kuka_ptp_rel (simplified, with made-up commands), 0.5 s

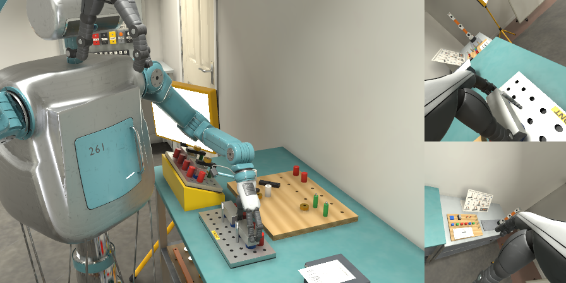R joints 126 40 -61 77 81 -115 34, 452 -281 661, 0 0 -100, 100 0 0, 96, tips 15 -12 123, 21 106 124, 4 106 125. L joints 1 46 -18 113 51 -55 -10, 384 254 63, -1 -3 -100, -80 61 -1, 96, tips 15 11 124, 24 -102 126, 7 -101 125. Torso joints 442. Base. Camera 896 -704 767, -51 78 -37, 84 54 -2

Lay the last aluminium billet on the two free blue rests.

L: PTP_REL {A1 0.99, A2 2.52, A3 1.94, A4 4.91, A5 1.58, A6 -4.00, A7 3.51}
L: SET_thumb({thumb_x 0.1, thumb_y 2.1, thumb_z -0.3})
L: SET_index({index_x 0.8, index_y -1.2, index_z 0.3})
